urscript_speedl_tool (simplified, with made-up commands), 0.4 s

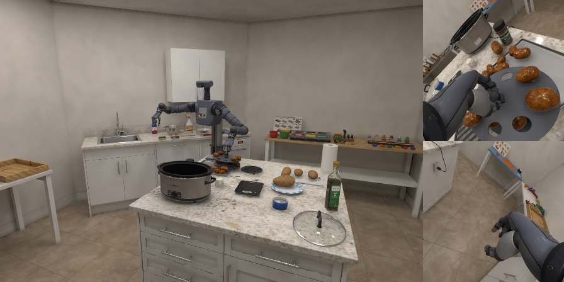R -586 427 2632, 0 100 1, -50 0 -87, 22, tips 15 21 124, 15 73 126, 7 43 74, -10 40 66, -21 39 59. L 131 588 2075, -1 100 0, 52 0 85, 21, tips 15 -30 124, 23 -65 125, 6 -67 125, -10 -42 56, -22 -42 51. Base. Camera 715, 0 22 97, 100 0 0

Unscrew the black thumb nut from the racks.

right: speedl(in_tool([0.000, 0.000, 0.000, 0.00, 0.00, 0.00]), a=5)
right: rq_move(197)
right: set_thumb([0.000, 0.000, 0.000])
right: set_index([0.000, 0.000, 0.000])
right: set_middle([0.000, 0.000, 0.000])
right: set_ring([0.000, 0.000, 0.000])
right: set_little([0.000, 0.000, 0.000])
left: speedl(in_tool([0.002, -0.003, -0.001, 0.00, 0.00, -2.00]), a=5)
left: rq_move(239)
left: set_thumb([0.000, 0.000, 0.000])
left: set_index([0.000, 0.000, 0.000])
left: set_middle([0.000, 0.000, 0.000])
left: set_ring([0.000, 0.000, 0.000])
left: set_little([0.000, 0.000, 0.000])
set_base([0.000, 0.000, 0.000])
